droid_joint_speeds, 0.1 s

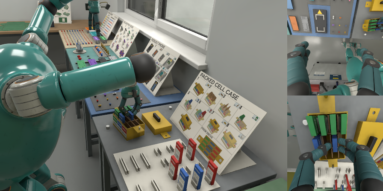R joints 120 37 -97 99 99 -69 75, 453 9 92, 4 0 -100, 99 16 4, 15, tips 0 -18 145, 12 14 147, -12 14 147. L joints 140 98 -83 104 -58 115 -48, 371 356 404, 0 -1 -100, 0 -100 1, 126, tips 0 75 145, 12 -74 147, -12 -74 147. Torso joints 433. Base. Camera 114 -907 696, 35 81 -46, 92 -38 5

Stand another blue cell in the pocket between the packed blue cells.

[0.06, 0.06, 0.06, 0.03, 0.07, -0.08, -0.03, 0.69, 0.000, 0.000, 0.000, 0.000, 0.000, 0.000, 0.000, 0.010, 0.000, 0.00, 0.00, 0.00, 0.00, 0.00, 0.00, 0.00, 0.00, 0.000, 0.000, 0.000, 0.000, 0.000, 0.000, 0.000, 0.000, 0.000, 0.000, 0.000, 0.000, 0.00]
